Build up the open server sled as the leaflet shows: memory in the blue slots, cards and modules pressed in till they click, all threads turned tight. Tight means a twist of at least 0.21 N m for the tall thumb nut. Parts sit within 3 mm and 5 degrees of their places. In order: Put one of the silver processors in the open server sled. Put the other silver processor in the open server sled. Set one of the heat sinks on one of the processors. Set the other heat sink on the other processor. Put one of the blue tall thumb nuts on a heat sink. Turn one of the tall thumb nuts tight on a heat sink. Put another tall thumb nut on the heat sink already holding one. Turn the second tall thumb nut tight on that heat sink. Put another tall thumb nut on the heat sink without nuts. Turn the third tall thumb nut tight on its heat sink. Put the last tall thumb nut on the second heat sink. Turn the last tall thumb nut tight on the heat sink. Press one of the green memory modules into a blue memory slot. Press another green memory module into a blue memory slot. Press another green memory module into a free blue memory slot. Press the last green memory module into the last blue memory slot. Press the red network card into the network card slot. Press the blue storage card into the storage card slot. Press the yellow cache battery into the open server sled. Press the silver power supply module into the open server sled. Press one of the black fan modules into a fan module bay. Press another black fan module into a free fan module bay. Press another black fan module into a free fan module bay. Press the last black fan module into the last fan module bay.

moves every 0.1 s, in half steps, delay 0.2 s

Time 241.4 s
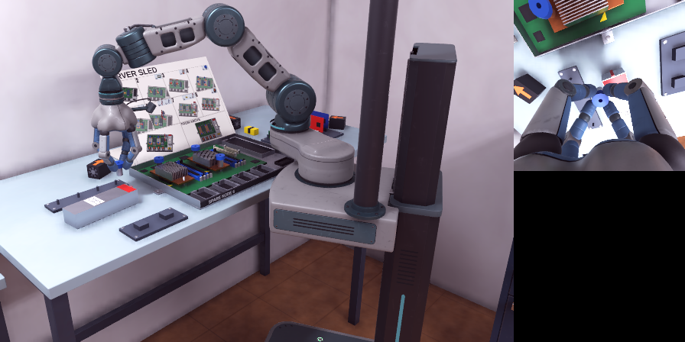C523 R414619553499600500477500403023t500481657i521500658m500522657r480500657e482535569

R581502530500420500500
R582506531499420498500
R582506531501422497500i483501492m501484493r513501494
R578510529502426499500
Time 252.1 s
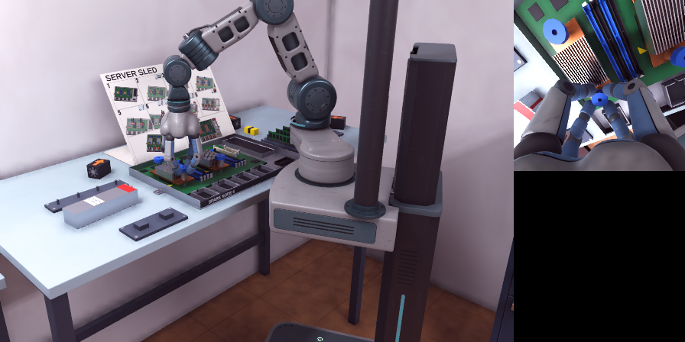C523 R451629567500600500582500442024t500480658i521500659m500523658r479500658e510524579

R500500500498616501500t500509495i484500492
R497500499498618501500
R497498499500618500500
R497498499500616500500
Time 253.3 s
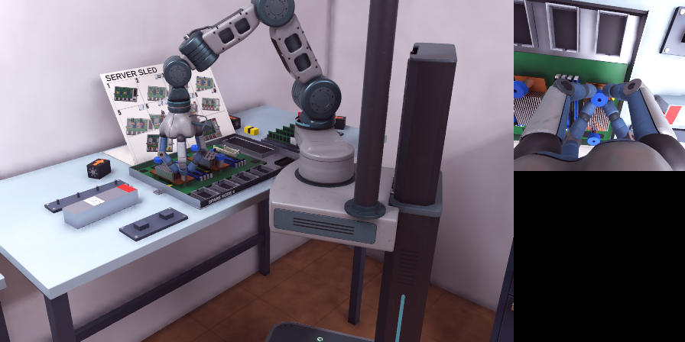C523 R451629567500600500400500499021t500480657i520500657m500520657r480500657e511526579

R498498501498616501500
R498498501498618501500
R498498501500618500500
R497498499500616500500e502506499
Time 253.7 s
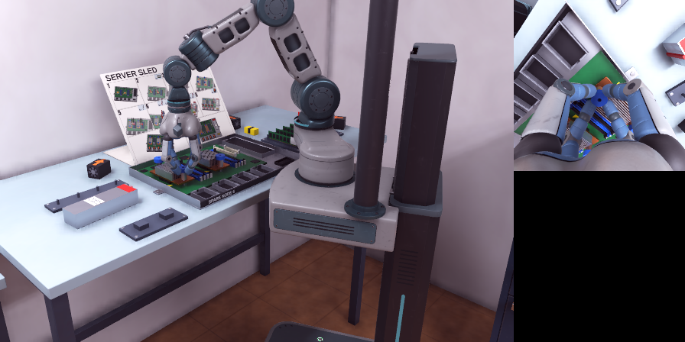C523 R451629567500600500432500573021t500480657i520500657m500520657r480500657e511525579

R498498501500616500500
R498498501500616500500
R498498501500618500500
R498498501500618500500
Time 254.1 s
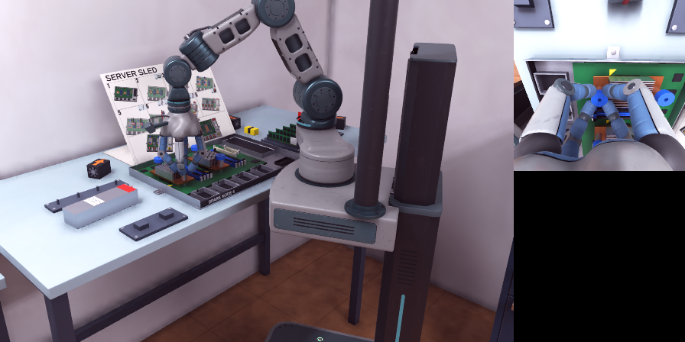C523 R451629567500600500508500600021t500480657i520500657m500520657r480500657e511526579

R498498501500616500500
R498498501500614500500
R498498501501584502500e509506499
R500498500501540502500
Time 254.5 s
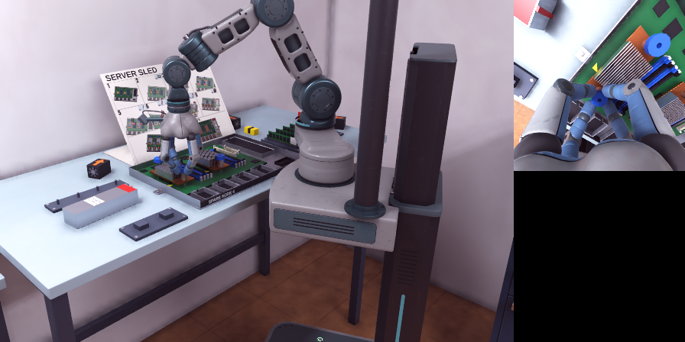C523 R451629567501600500579500561021t500480657i520500657m500521658r479500657e511526579

hold
hold
Rt500508496i487500493m500486493r513500493
Rt500503498i494500497m500494497r506500497
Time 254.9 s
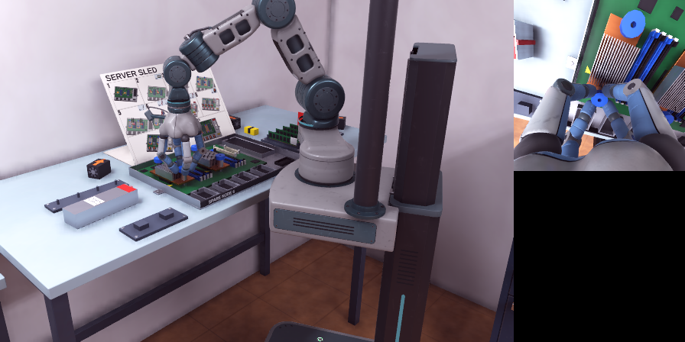C523 R451629567500600500593500536021t500480657i520500657m500521658r480500657e512527578

Rt500499500i501500500m500501500r499500500
Rt500497500i503500500m500503500r497500500
Rt500496500i504500500m500504500r496500500
Rt500494501i506500500m500505500r495500500
R500500500t500496501i504500500
Ri503500500r498500500
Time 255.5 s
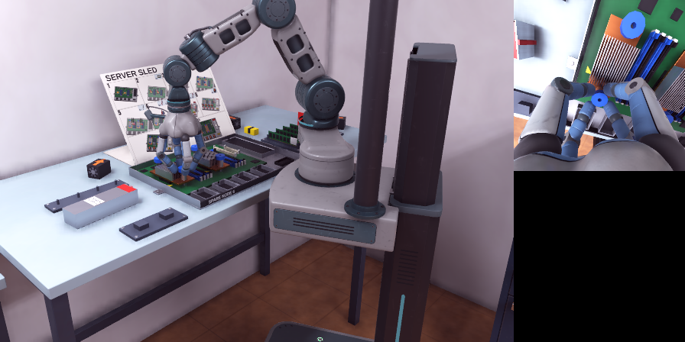C523 R451629567500600500593500537029t500477657i523500657m500524658r476500657e512527578

R500500500500498500500m500500499
R500500500500466500500
R500500500500422500500
R500500500500392500500
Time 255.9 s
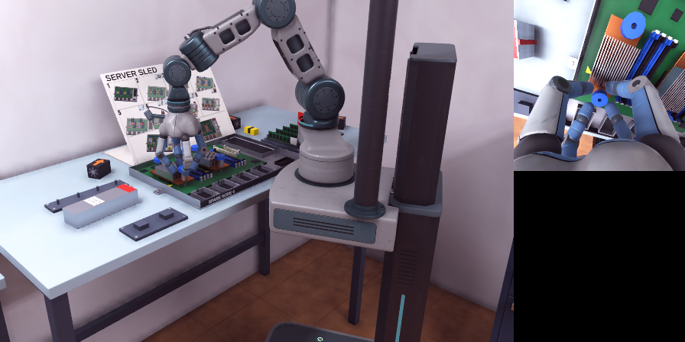C523 R451629567500600500592500539035t500474658i527500657m500527658r473500657e512527578

R500500500500384500500t500499500
R500500500500384500500
R500500500500384500500
R500500500500382500500
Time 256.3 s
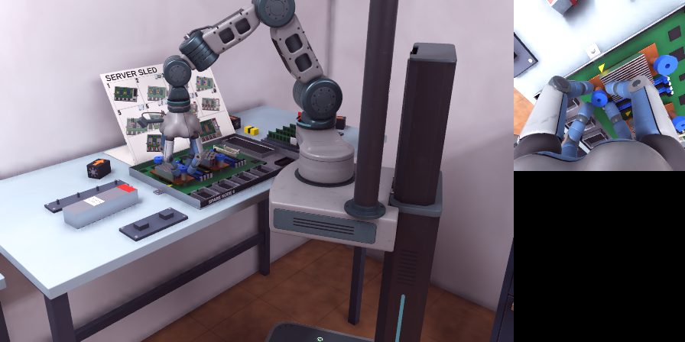C523 R451629567500600500540500592035t500473658i527500657m500526657r473500657e511526579

R500500500500382500500
R500500500500384500500e500504500
R500500500502384499500
R500498500500384500500
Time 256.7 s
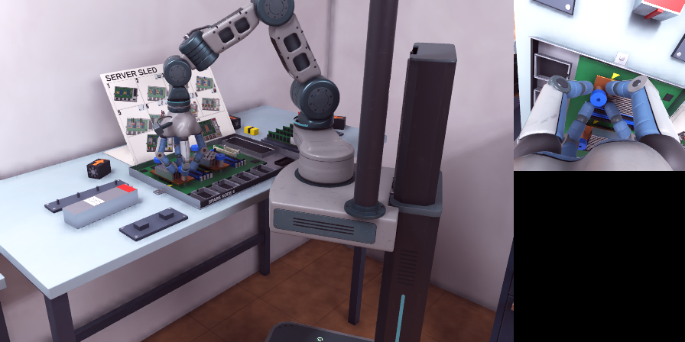C523 R451629567500600500459500591035t500473658i527500657m500526657r473500657e511525579

R500500500500382500500
R500500500500382500500
R500500500500384500500
R500500500500384500500
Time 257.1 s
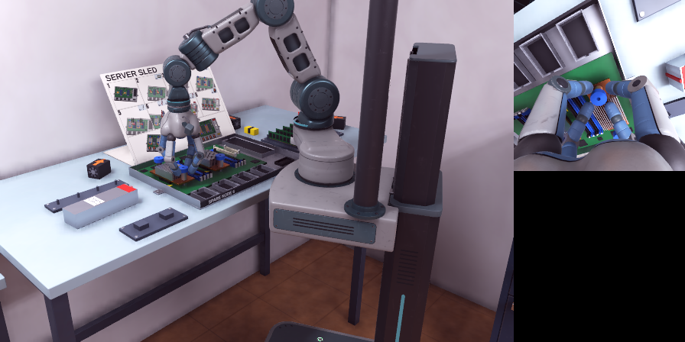C523 R451629567500600500405500530035t500473658i527500657m500526657r473500657e511525579

R500500500500384500500
R500500500501382502500e502502499
R500500500501382502500
R500500500502384499500
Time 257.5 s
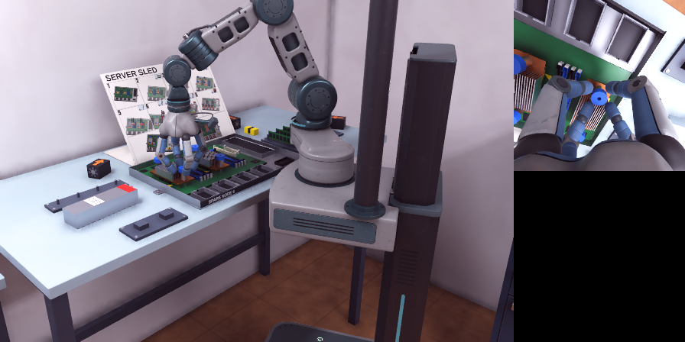C523 R451629567500600499414500449035t500473658i527500657m500526657r473500657e510525579

R500500500502384499500
R499500498500382500500
R501498502500384500500
R500500500500384500500e504504499
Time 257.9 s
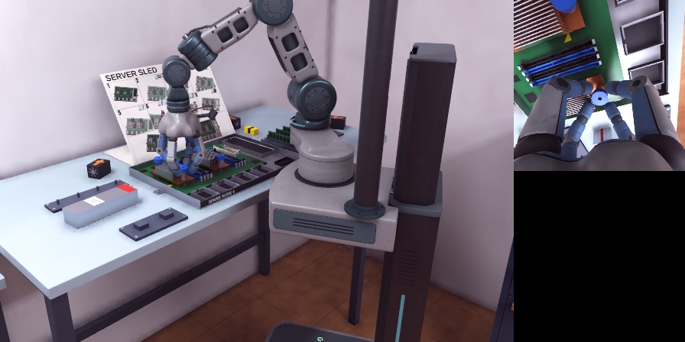C523 R451629567500600500481500402035t500473658i527500657m500526657r473500657e510525579

R499500498501382502500
R502500499501382502500
R500500500500384500500t500503500i498500500m500499500r502500500
R500500500500384500500t500505500i495500500m500496500r505500500
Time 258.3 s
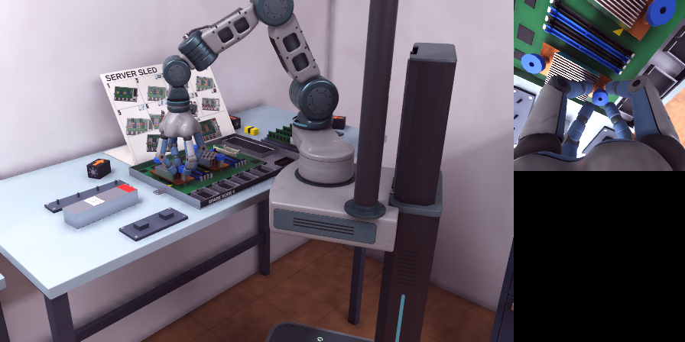C523 R451629567500600500561500420035t500473658i527500657m500526657r473500657e511525579

R501500502500386500500t500505500
R501500502500450500500t500505500i495500500m500496500r505500500
R500500500500540500500t500505500i495500500m500496500r505500500
R499498498500598500500t500505500i495500500m500499500r505500500e504504499
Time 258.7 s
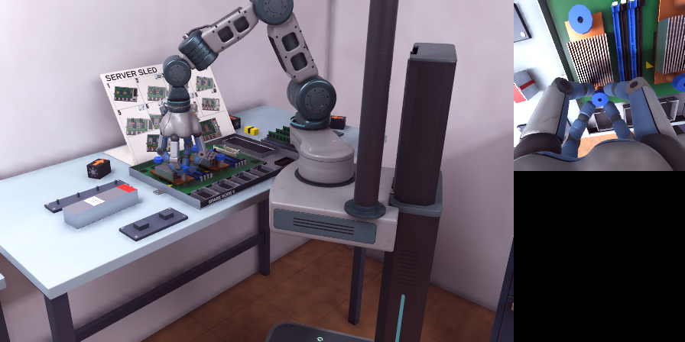C523 R451629567500600500599500487027t500478658i523500657m500523657r477500657e510524579

R500498500500614500500t500501499i499500499r501500499
R500500500500616500500t500504497i492500496m500493497r507500496
R500500500500618500500t500508495i487500493m500487494r513500493
R499500498500618500500t500510495i484500492m500484492r516500492
